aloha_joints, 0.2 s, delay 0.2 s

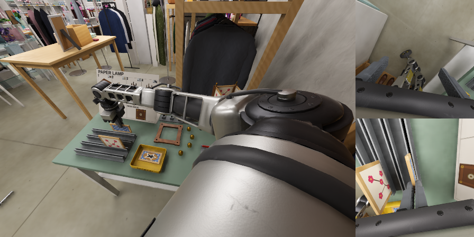R joints 66 15 -60 42 57 -87 -10, 594 -190 108, 1 0 -100, 53 -85 0, 5. L joints 110 105 -86 132 103 -111 81, 240 400 331, 0 0 -100, 79 -62 0, 110. Torso joints 458. Base. Head -50 45. Camera 92 -62 574, 46 -54 -71, -77 -64 0
[1.920, 1.826, -1.498, 2.304, 1.791, -1.933, 1.419, 1.00, 1.148, 0.259, -1.045, 0.741, 1.000, -1.520, -0.168, 0.04, 0.458, 0.000, 0.000, 0.000, -0.872, 0.784]

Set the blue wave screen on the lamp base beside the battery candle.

[1.919, 1.828, -1.500, 2.307, 1.788, -1.930, 1.420, 1.00, 1.115, 0.428, -1.065, 1.003, 1.062, -1.584, -0.105, 0.00, 0.459, 0.000, 0.000, 0.000, -0.869, 0.784]
